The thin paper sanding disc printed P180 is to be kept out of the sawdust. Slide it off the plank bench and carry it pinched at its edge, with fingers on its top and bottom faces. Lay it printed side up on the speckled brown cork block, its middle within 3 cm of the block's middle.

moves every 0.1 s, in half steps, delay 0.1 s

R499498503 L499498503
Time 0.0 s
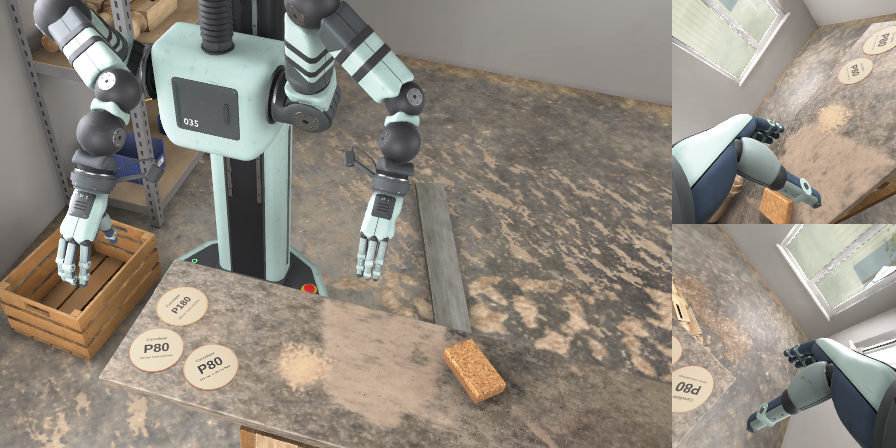C543 R417689428500600500473500404080t513490603i518589604m503590605r489590602e393627512 L528700448500600500527500596080t513510603i518411604m503410605r489410602e499611506

R499494503 L499494503
R499482503e501486497 L499482503e499484498
R499466503e499468498 L499464503e500468496
R497452504e502458499 L499452503e499458498
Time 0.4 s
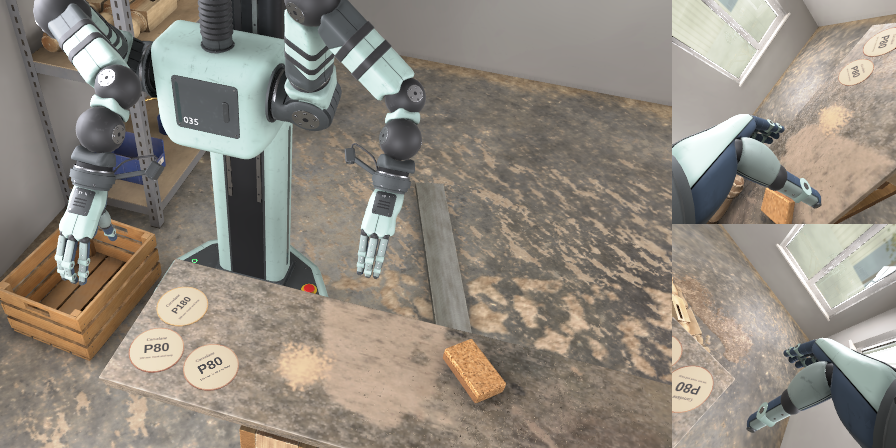C543 R417685428500600500473500404080t513490603i518589604m503590605r489590602e393623512 L528696448500600500527500596080t513510603i518411604m503410605r489410602e499607507

R497448504e503458501 L497448504e497458504
R499450503e504460498 L496450502e499458503
R499456503e501460497 L498456501e499460498
R499460503e501462497 L499458503e500462496
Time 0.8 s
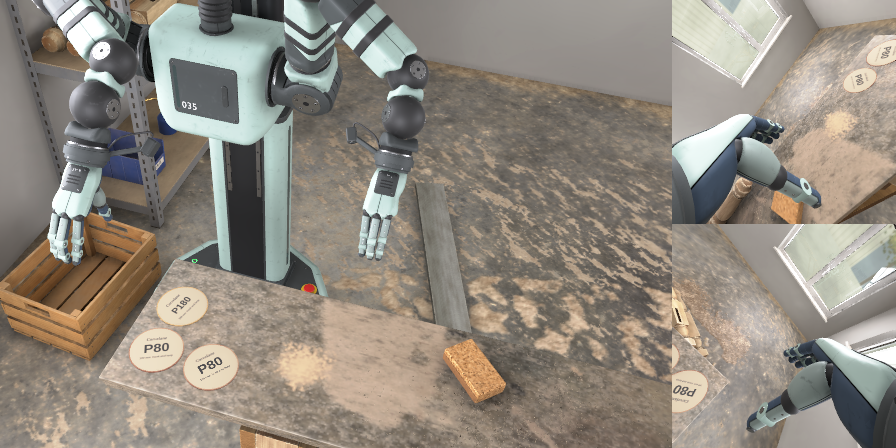C543 R417674429500600500473500404080t513490603i518589604m503590605r489590602e394614513 L528685448500600500527500596080t513510603i518411604m503410605r489410602e499598507

R499462503e501462497 L499460503e500462496
R499460503e501462497 L499460503e501462497
R497464504e500464496 L499466503e504462494
R497478504e497472495 L499478503e504470489
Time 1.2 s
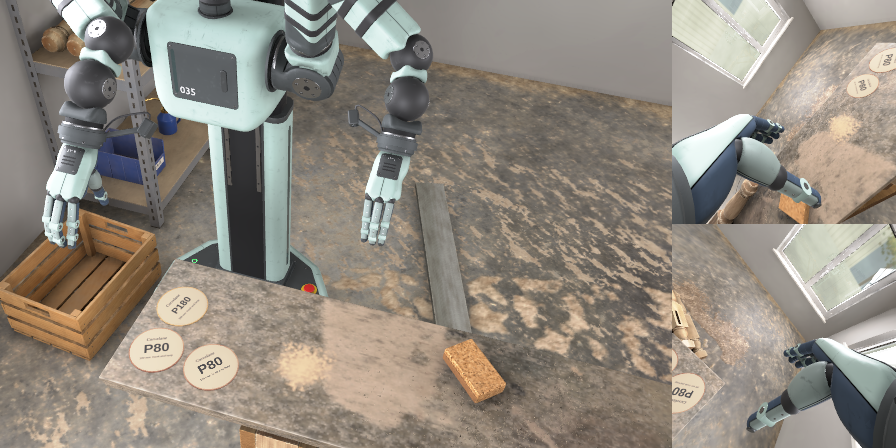C543 R417666429500600500473500404080t513490603i518589604m503590605r489590602e394605513 L528677448500600500527500596080t513510603i518411604m503410605r489410602e499589507

hold
hold
hold
hold
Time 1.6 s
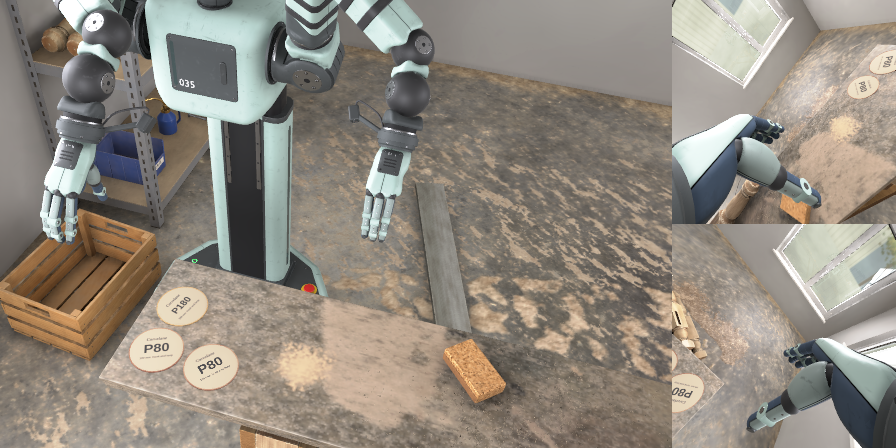C543 R417666428500600501473501404080t513490603i518589604m503590605r489590602e393603512 L528677448500600501527500596080t513510603i518411604m503410605r489410602e499588506

hold
hold
Li501500500r500506501
Lm501500500r500528499
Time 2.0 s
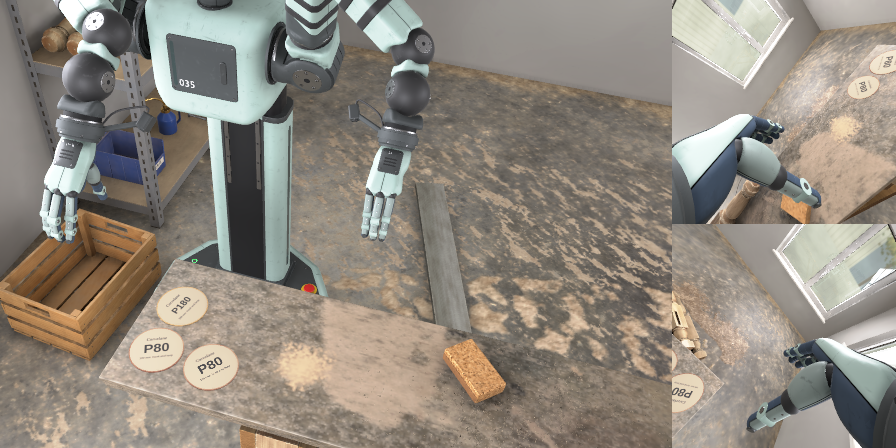C543 R417665429500600500473500404080t513490603i518589604m503590605r489590602e393603512 L528676448500600500526500596080t513510603i518411604m503410605r489411602e499588506

R499498503 Li502500500r501552479
Lm502500500r502548457
Lr500528459
Lr500505475
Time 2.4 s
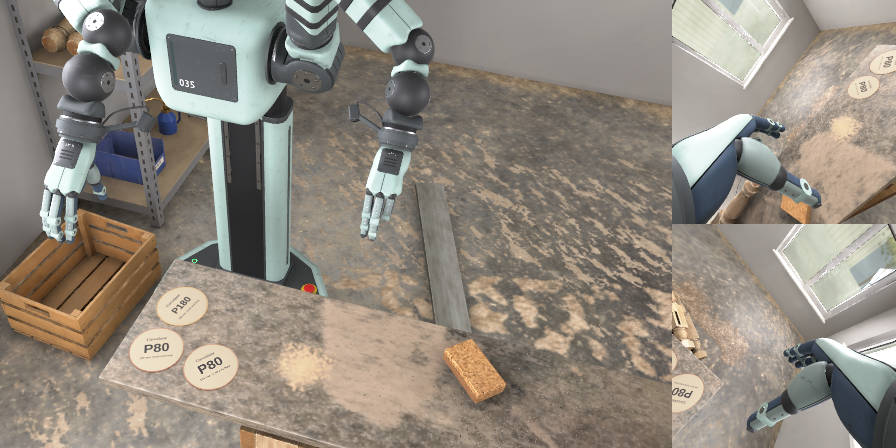C543 R417665429500600500473501404080t513490603i518589604m503590605r489590602e393603512 L528676448500600500527500596080t513510603i520411604m505411605r491467566e499588506

Lr501501492
Lr501500495
R500504504500502500500 Lr501500497
R504518509502504499500
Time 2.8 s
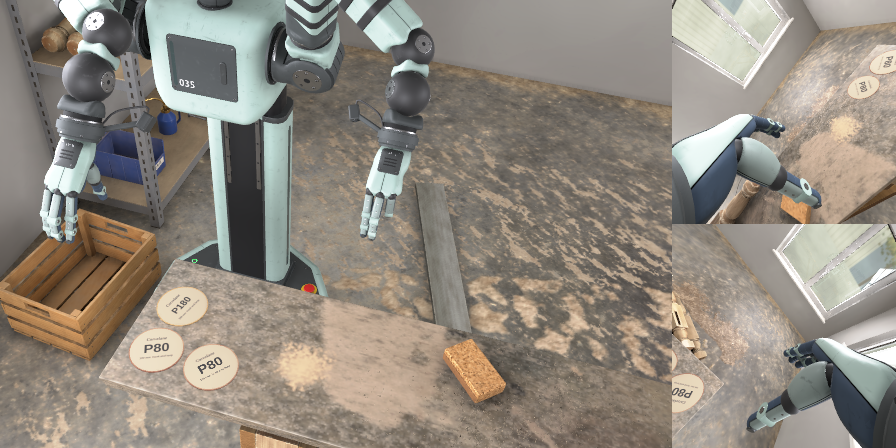C543 R417666429500600500473501404080t513490603i518589604m503590605r489590602e393603512 L528676448500600500527500596080t513511603i520411604m505411605r492467556e499588506

R512540516504508498500
R522566527504514500500
R529584537507518501500
R533588539506518499500 L499498503
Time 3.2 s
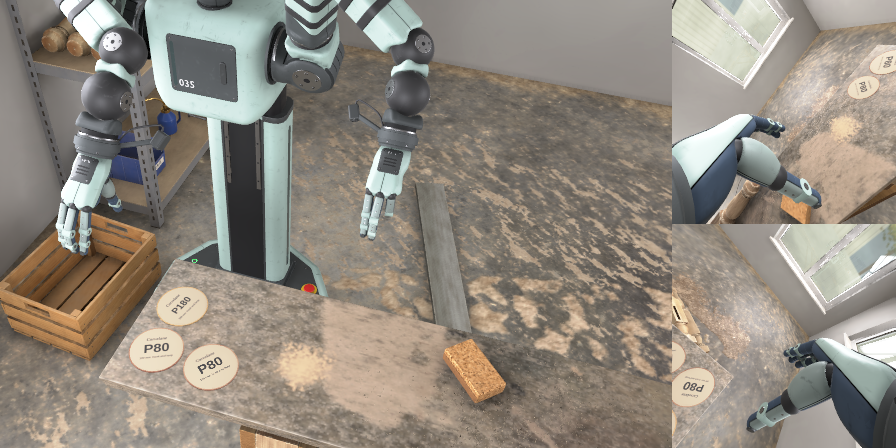C543 R422679434501600504464504407080t513490603i518589604m503590605r489590602e397607509 L528676448500600500527500596080t513511603i520411604m505411605r492466556e499588506

R530588539506518499500
R530590539508520498500
R530590539509520500500
R532588538507518501500
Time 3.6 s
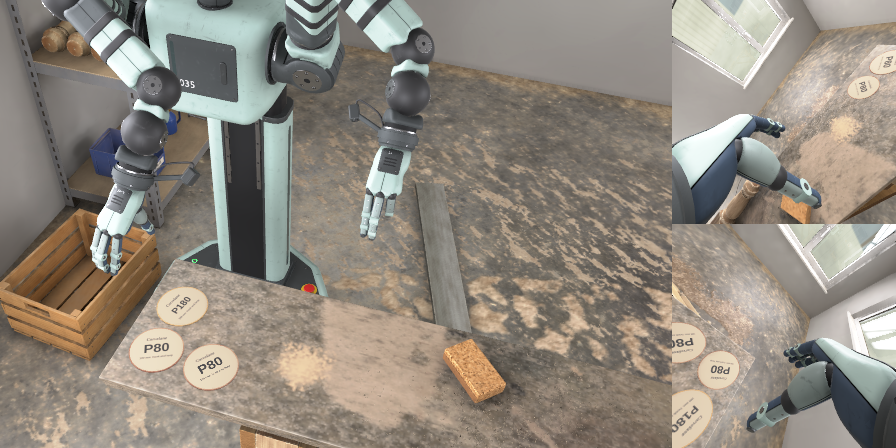C543 R429699442502599510450510414080t513490603i518589604m503590605r489590602e404615503 L528676448500600500527500596080t513511603i520411604m505411605r492466556e499588506

R531590536506518499500
R529590535506520499500
R525590532506520499500e534572474
R523594529508518498500e526590471
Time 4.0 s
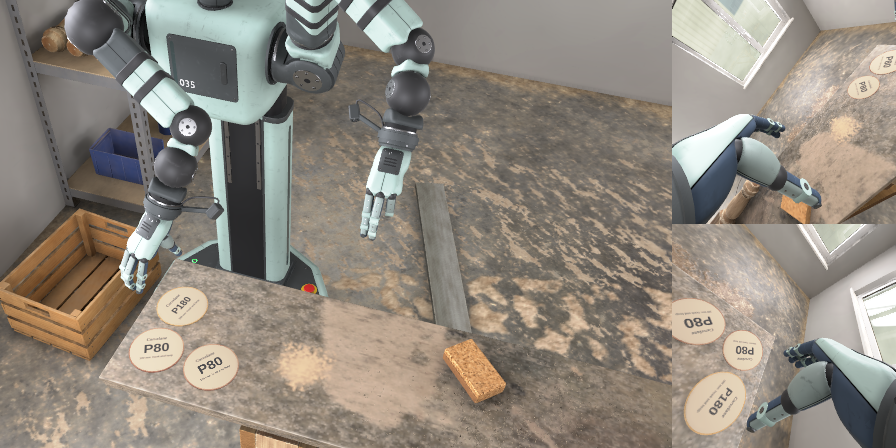C543 R436719449504599515438514423080t513490603i518589604m503590605r489590602e412629497 L528676448500600500527500596080t513511603i520411604m505411605r492466556e499588506

R521590523506516499500e516600474
R516582519504510500500e509592482
R509566513502506499500e506572490
R504544507500502500500e507546496
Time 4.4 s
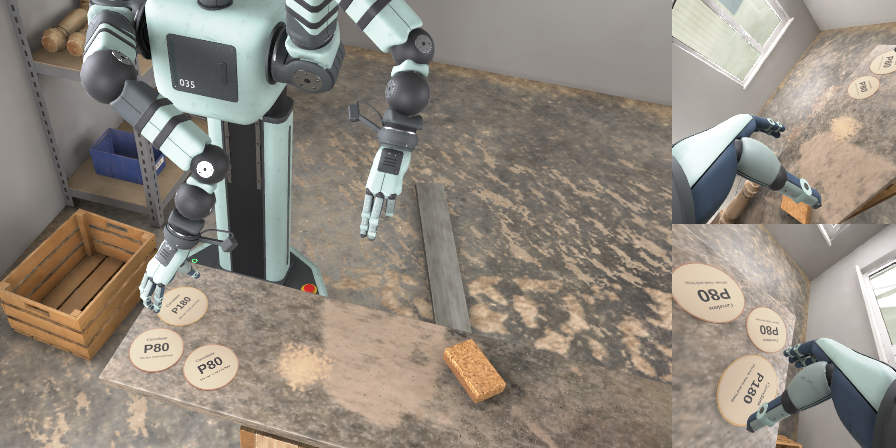C543 R440738453506598518432518429080t513490603i518589604m503590605r489590602e414648493 L528676448500600500527500596080t513511603i520411604m505411605r492466556e499587506

R500522504e506526499
R499508503e500508500
hold
hold
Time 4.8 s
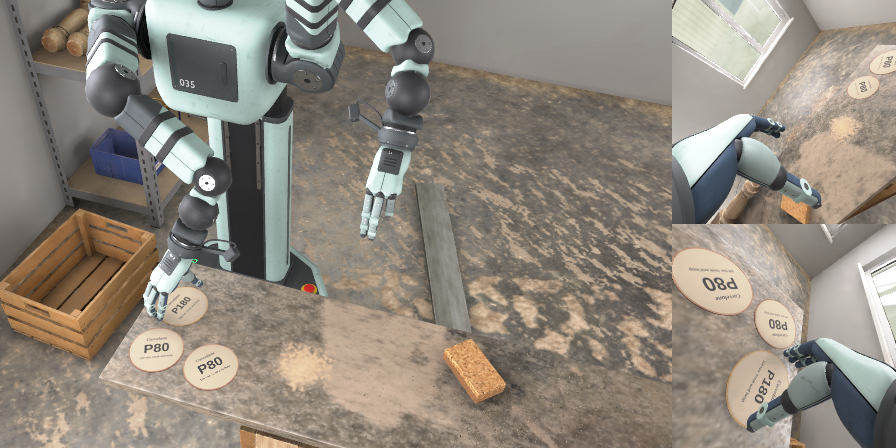C543 R440741453506598518432517429080t513490603i518589604m503590605r489590602e415651493 L528676448500600500527500596080t513511603i520411604m505411605r492466556e499587506

hold
hold
R497496504
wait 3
R497500504
R498504505
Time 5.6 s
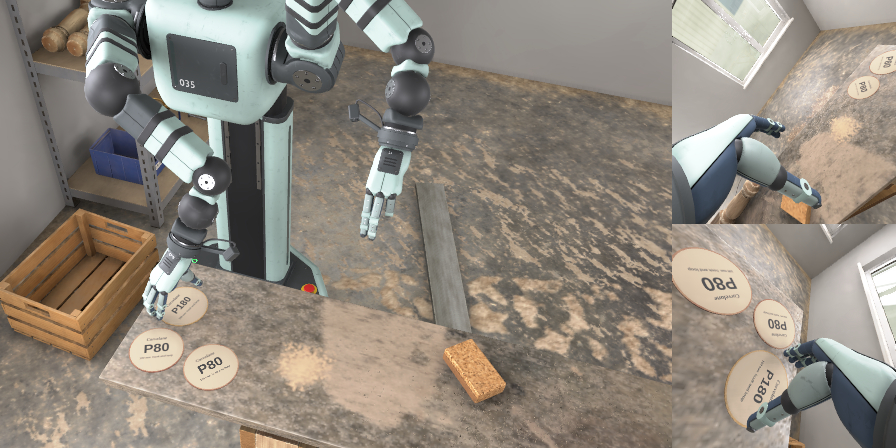C543 R440741453506598518432517429080t513490603i518589604m503590605r489590602e415650493 L528676448500600500527500596080t513511603i520411604m505411605r492466556e499587506

R497508508
R498510505
R499510503
R499510503
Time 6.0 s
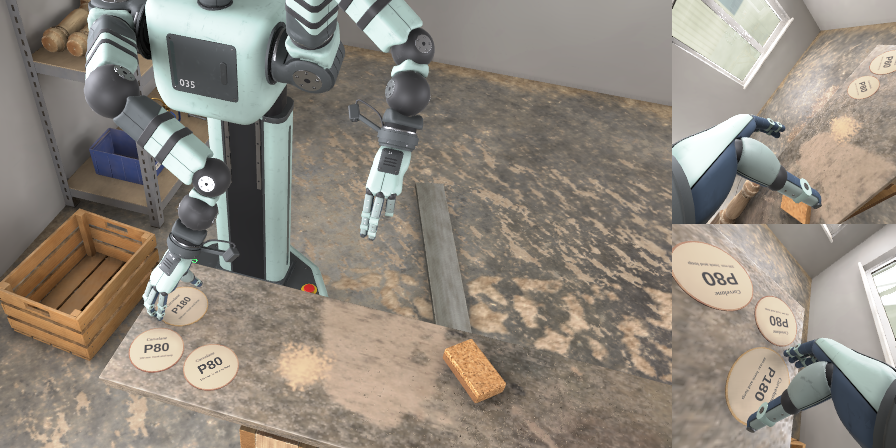C543 R439743454506598519432517429080t513490603i518589604m503590605r489590602e415652493 L528676448500600500527500596080t513511603i520411604m505411605r492466556e499587506

R498508501
R498508501
R499498503
hold
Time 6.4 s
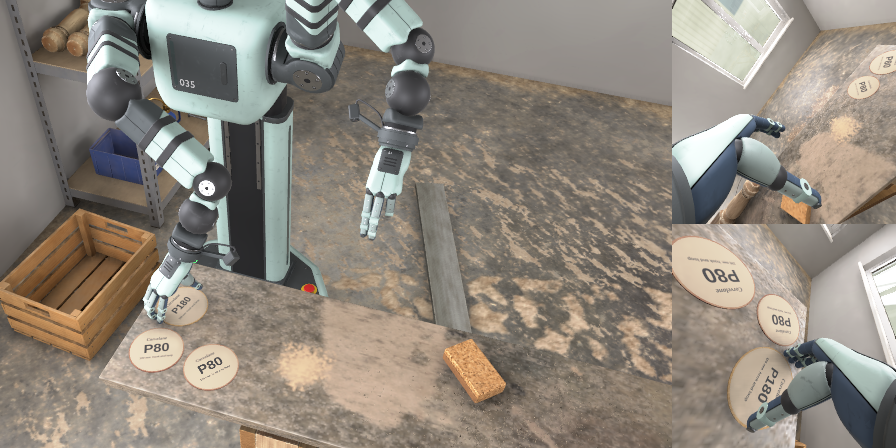C543 R439744454505598518432517429080t513490603i518589604m503589605r489590602e415653493 L528676449500600500527500596080t513511603i520411604m505411605r492466556e499587506

hold
hold
hold
hold
R512498519500490500500
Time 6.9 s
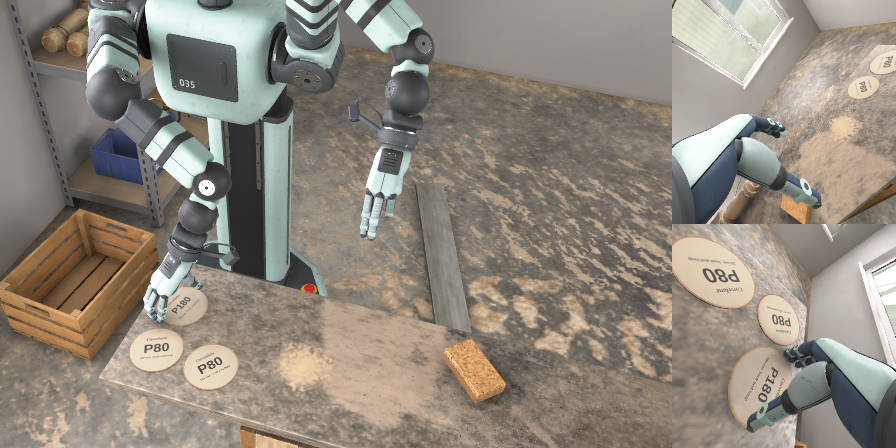C543 R439744454505598518432517429080t513490603i518589604m503590605r489590602e415652493 L528676448500600500527500596080t513511603i520411604m505411605r492466556e499587506

R523498533500478500500
R527498540500474500500
R525500541500474500500
R523500542500472500500
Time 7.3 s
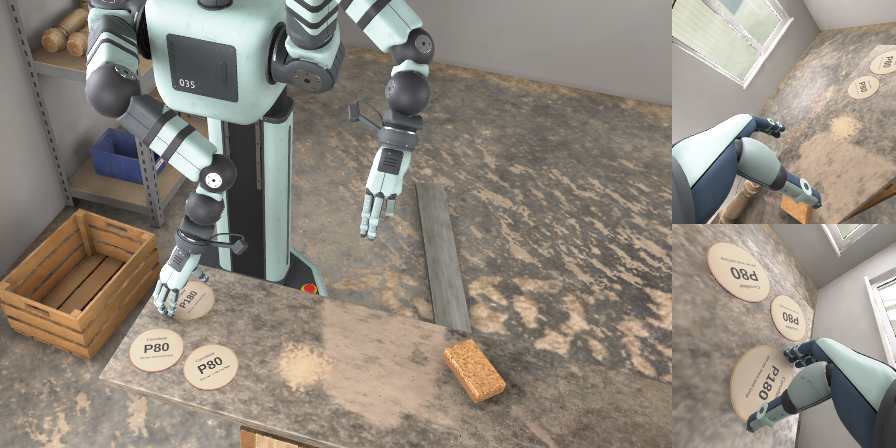C543 R444744461502598519443517419080t513490603i518589604m503590605r489590602e415650493 L528676448500600500527500596080t513511603i520411604m505411605r492466556e499587506

R521498543500472500500
R520498544500474500500
R516500546500474500500e497502499
R512500543500478500500e487506497
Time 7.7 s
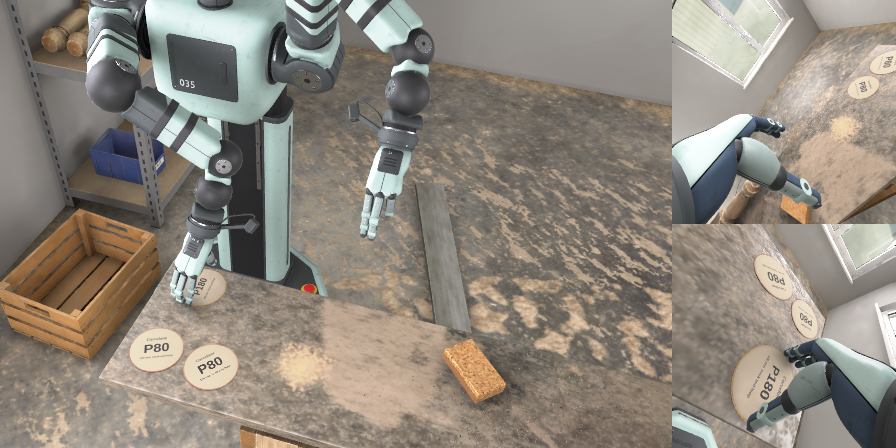C543 R449744470498598519461517409080t513490603i518589604m503590605r489590602e415648493 L528676448500600500527500596080t513511603i520411604m505411605r492466556e499588506

R511498535502482499500e495506498
R506500526500490500500
R504500516
R502498508
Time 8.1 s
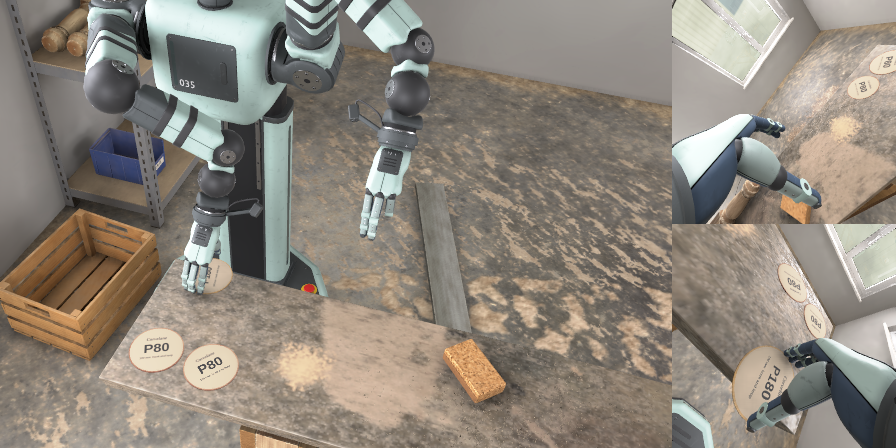C543 R451744476496598518471517406080t513490603i518590604m503590605r489590602e415649493 L528676448500600500527500596080t513511603i520411604m505411605r492466556e499588506

hold
hold
hold
R499500507 L494504505502496504500t500497501i500506501m500503500
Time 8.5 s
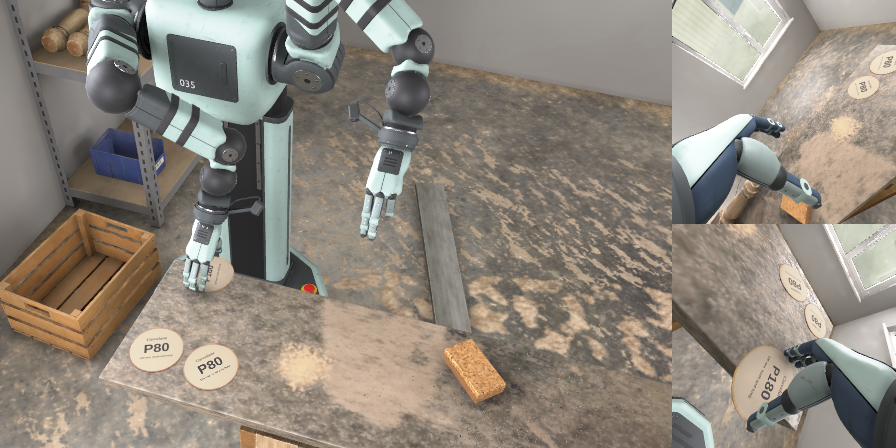C543 R451744477496598519471517406080t513490603i518590604m503590605r489590602e415649493 L528676448500600500527500596080t513511603i520411604m505411605r492466556e499588506

R502500513e495512498 L488512508505490506500t500493501i500510501m500507500e488508479
L480524510510484511500t500490501i500512501m500510500e477516467
L470534512514476515500t500489500i500511500m500511500e480518470
R497498499 L467538514516472519500t500489500i500510500m500511500e488514477
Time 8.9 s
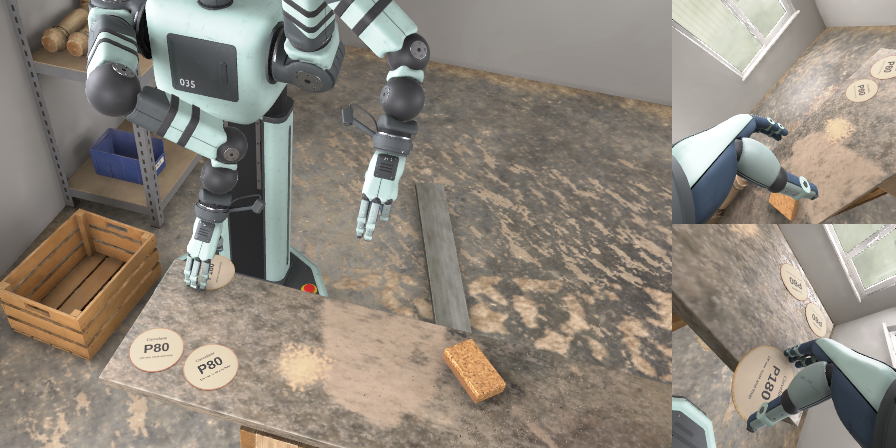C543 R451744478496598519471517406080t513490603i518589604m503590605r489590602e415651493 L524682450491599507515494599066t513501605i520424606m505420605r492466556e495590502

R496496497 L468538516517472521500t500489500i500511500m500511500e496512478
R497490495 L470540517517472521500t500489500i500511500m500511500e497514477
R496482493 L470540517514472520500t500489500i500511500m500511500
R494468492e489470501 L469540518514472520500t500489500i500505500m500512500
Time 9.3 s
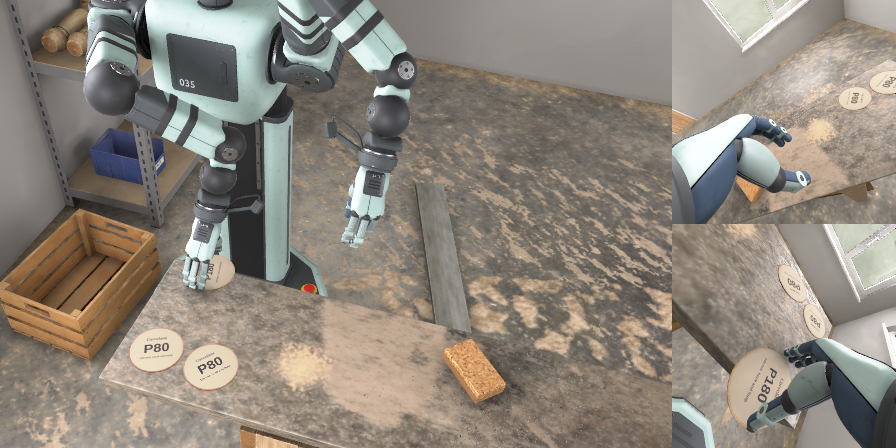C543 R451742476496598519471517406080t513490603i518589604m503590605r489590602e414649493 L517691454473595515495483598039t513488605i520437606m505434605r492466556e494593497

R487452491e486454503 L469540518516474519500t500490500i500505500m500505500
R468436489e472430507 L469540518516474519500t500497500i500504500m500505500
R447426488e447418511 L470540520516472519500t500497500m500503500
R424434491e431424514 L468540520516472519500t500497499i500503499m500503499
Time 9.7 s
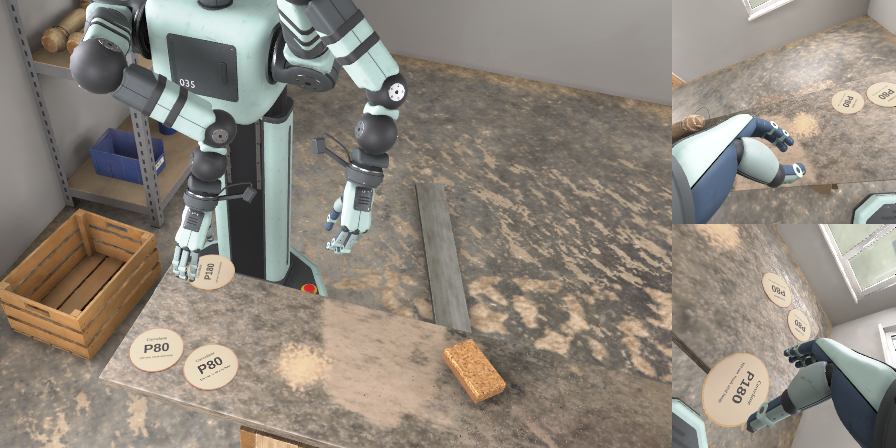C543 R445729473496598518471517406080t513490603i518589604m503590605r489590602e407635494 L510700457456588519478469592025t513480605i520443606m505442605r492466556e495596492

R409450496e422434519 L468540520516472519500t501488497i500506498m500506498r500500498e517518476
R410464498 L470540521516472519500t499500500i500501500m500501500r500500499e524518477
R422474501 L470540521516474519500t500496499i500502500m500502500e520524472
R445482501 L470540521516474519500t499505501i500497501m500498501r500500501e516528470
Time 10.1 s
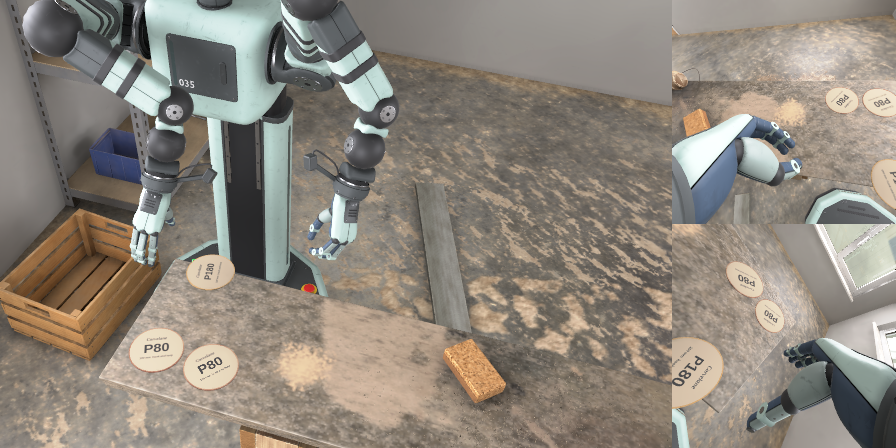C543 R426721472497598518471517406080t513490603i518589604m503590605r489590602e391624498 L502708461440577519466454582017t513475604i520446605m505445605r492466555e499600487

R467490501 L471540523516472519500t500503501e517532467
R486494503 L472540525514472520500e520534468
L471540528514472520500e522538467
L472540529516474519500
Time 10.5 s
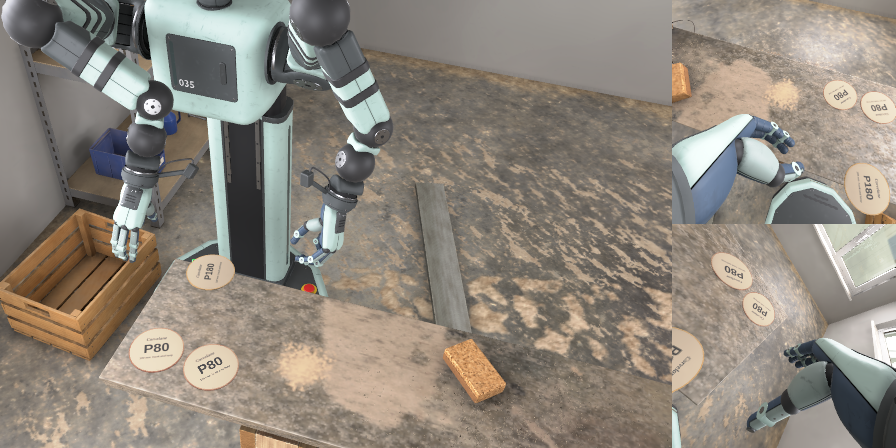C543 R422719472496598519471517406080t513490603i518589604m503590605r489590602e386623499 L496717466425565513458439567022t512478605i520444605m505444605r492466555e504608480

R498500501 L472538529516474519500
L474536533516472519500
L474536537516472519500
L476534541516474519500
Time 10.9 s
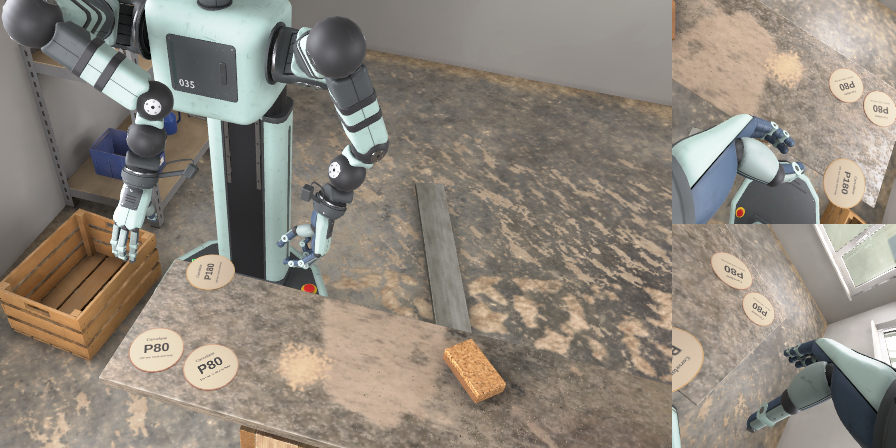C543 R422719472496598519471517406080t513490603i518589604m503590605r489590602e386623499 L490725473415552503456425549022t513478605i520444605m505444605r492466555e511618473

L478534540517474521500e536568473
L476534537515472522500e490598458
L470534535514472520500e439622450
L466534535515474517500e460612469
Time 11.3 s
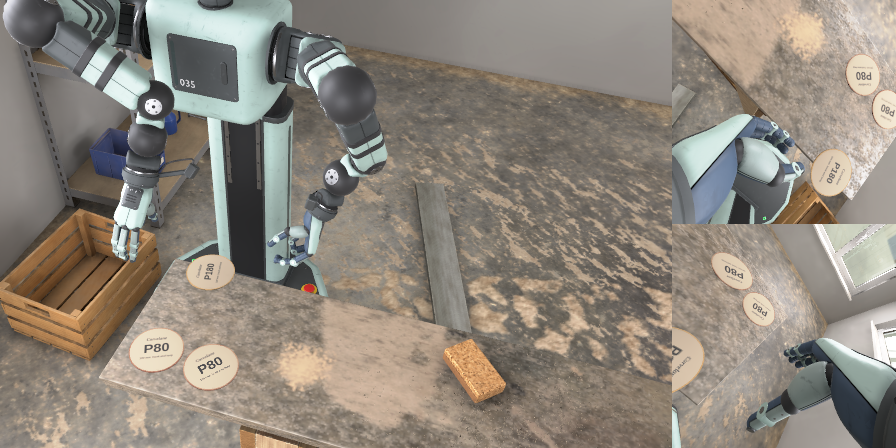C543 R422719472496598518471517406080t513490603i518589604m503590605r489590602e386623499 L484733480408539490460413530022t513478605i520444605m505444605r492466555e510639465

L465534533516474519500e522582491
L468536529517472521500e560564504
Re497502499 L466536526516472519500e568560511
L462536523516472519500e563564518
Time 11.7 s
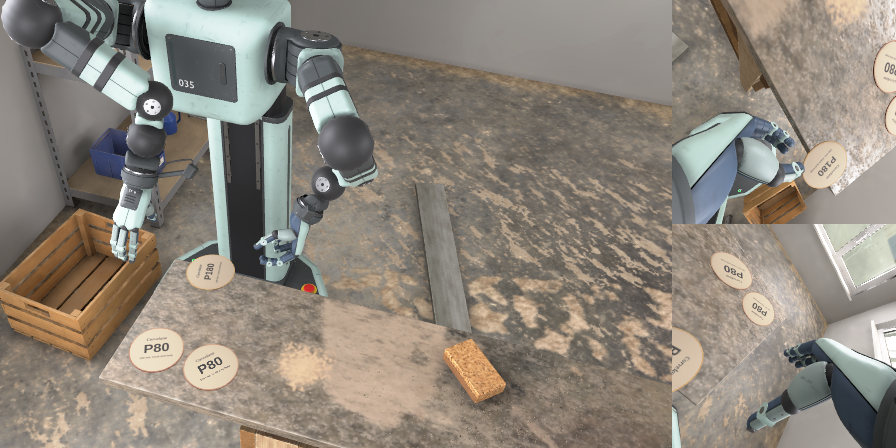C543 R422720472496598518471517406080t513490603i518589604m503590605r489590602e386623499 L477740485407529477468406513022t513478605i520444605m505444605r492466555e516651464

L461536520516474519500e542568517
L463532516515476517500e512566512
L467526514512480514500
R499498503 L477518512507486510500
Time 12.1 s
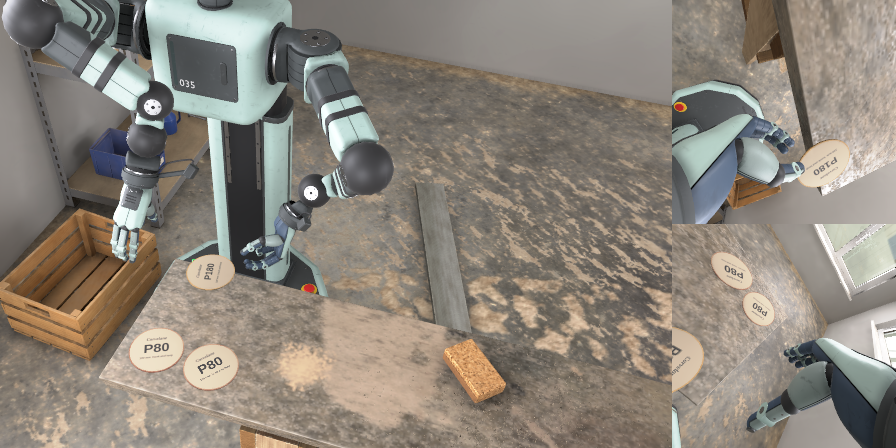C543 R421720472496598519471517406080t513490603i518589604m503590605r489590602e386623499 L469747488410519460481402495022t513478605i520444605m505444605r492466555e525670468

L486510507505492506500
L494504505
hold
L499500503500500500500
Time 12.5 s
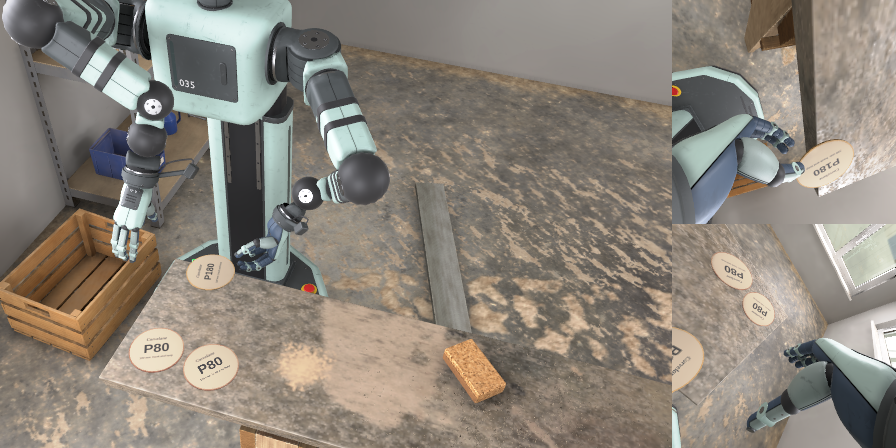C543 R422719472496598519471517406080t513490603i518589604m503590605r489590602e386623499 L467749489412518457484402492022t513478605i520444605m505444605r492466555e524673469

hold
L498498501t500499500
L491498500i500501500m500501500
L479500499
L467500496
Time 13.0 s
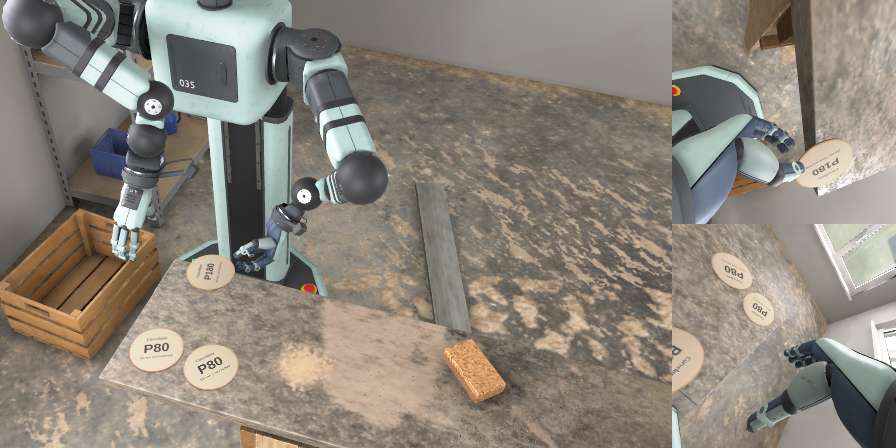C543 R422719472496598519471517406080t513490603i518589604m503590605r489590602e386623499 L465749489412517457484402492021t513478605i520444605m505444605r492466555e523673468

L464500495t500498500i500502500m500501500
L470500497t500495500i500505500m500505500
L481500498t500495500
L491498500t500495500i500505500m500505500
